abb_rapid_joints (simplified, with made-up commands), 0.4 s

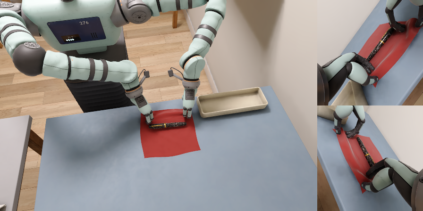R joints 120 2 -100 84 -137 72 -99, 437 212 12, -1 0 -100, 93 36 -1, 21, tips 13 22 104, 18 55 105, 4 55 105. L joints 3 102 -10 126 69 -41 57, 441 370 13, -1 0 -100, -98 19 1, 17, tips 12 -24 105, 18 -54 105, 3 -53 105. Torso joints 157. Base. Camera 875 204 766, -54 7 -84, 16 99 -2
T_ROB_R: MoveAbsJ [119.9,2.2,-100.3,84.0,-137.4,71.7,-99.2], v10, fine, tool0;
T_ROB_R: g_MoveTo 20.9;
T_ROB_R: Set_thumb [12.9,21.9,104.1];
T_ROB_R: Set_index [17.7,55.4,104.9];
T_ROB_R: Set_middle [3.6,55.4,104.8];
T_ROB_L: MoveAbsJ [2.8,102.0,-10.4,126.3,69.0,-41.4,56.7], v10, fine, tool0;
T_ROB_L: g_MoveTo 17.1;
T_ROB_L: Set_thumb [12.3,-23.8,104.7];
T_ROB_L: Set_index [17.8,-53.6,105.5];
T_ROB_L: Set_middle [3.4,-53.4,105.2];
Set_torso [156.7];
Set_base [0.0,0.0,0.0];

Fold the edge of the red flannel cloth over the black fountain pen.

T_ROB_R: MoveAbsJ [119.4,2.2,-100.5,82.6,-136.7,71.1,-100.4], v20, fine, tool0;
T_ROB_R: g_MoveTo 11.4;
T_ROB_R: Set_thumb [12.9,26.2,104.1];
T_ROB_R: Set_index [17.8,50.3,104.7];
T_ROB_R: Set_middle [3.7,49.0,104.7];
T_ROB_L: MoveAbsJ [6.5,99.3,-12.7,125.2,70.6,-44.2,54.9], v40, fine, tool0;
T_ROB_L: g_MoveTo 4.7;
T_ROB_L: Set_thumb [12.4,-29.8,104.7];
T_ROB_L: Set_index [17.9,-47.0,105.5];
T_ROB_L: Set_middle [3.4,-47.3,105.2];
Set_base [0.1,0.0,0.0];
